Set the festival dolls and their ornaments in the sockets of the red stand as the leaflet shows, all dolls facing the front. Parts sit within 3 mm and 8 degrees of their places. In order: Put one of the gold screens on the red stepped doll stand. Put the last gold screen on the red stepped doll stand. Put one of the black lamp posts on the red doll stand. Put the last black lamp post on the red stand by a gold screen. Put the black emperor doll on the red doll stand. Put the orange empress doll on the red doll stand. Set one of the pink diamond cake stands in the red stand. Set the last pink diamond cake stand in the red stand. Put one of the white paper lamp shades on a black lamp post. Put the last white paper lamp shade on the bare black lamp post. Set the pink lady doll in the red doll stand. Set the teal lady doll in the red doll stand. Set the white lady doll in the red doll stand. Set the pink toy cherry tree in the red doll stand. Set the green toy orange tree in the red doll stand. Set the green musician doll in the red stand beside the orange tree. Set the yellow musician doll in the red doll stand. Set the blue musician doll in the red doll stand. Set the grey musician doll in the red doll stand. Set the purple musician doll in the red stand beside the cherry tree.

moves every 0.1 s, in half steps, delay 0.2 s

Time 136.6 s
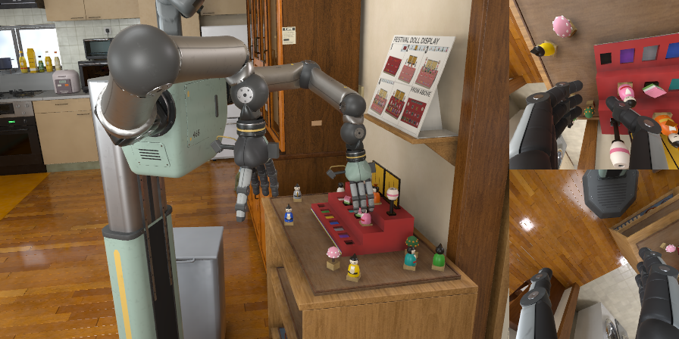C518 R498590478500600500536500593126t500425645i523574647m500574647r477574647e462510415 L583637576511599491506509599036t500528645i523474647m500474646r477474647e548541646

L582542441501490508500e537530381
L583542457501492506500e526528386
L575536475502494501500
L559528491501496498500
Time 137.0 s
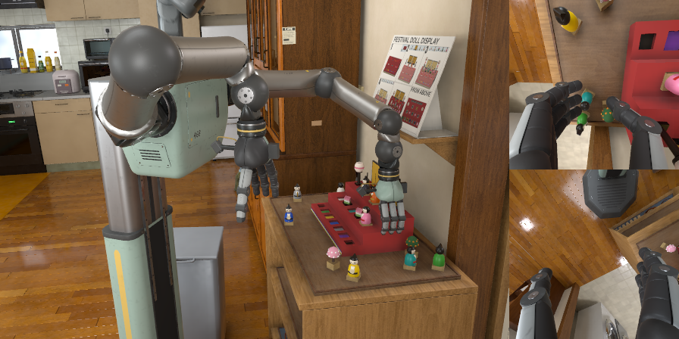C518 R498590478500600500536500593126t500425645i523574647m500574647r477574647e462510415 L597646560503600493497507600036t500528645i523474647m500474646r477474647e559546619

L537518500
L519514504
L506506505
hold
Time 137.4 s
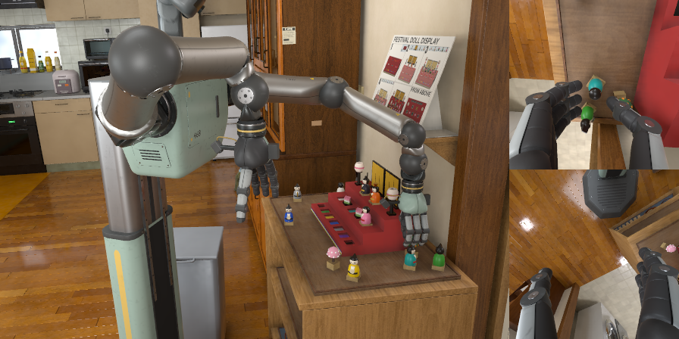C518 R498590477500600500536500593126t500425645i523574647m500574647r477574647e462510415 L613654554500600495492505600036t500528645i523474647m500474646r477474647e561551603

hold
hold
hold
hold
L499498502
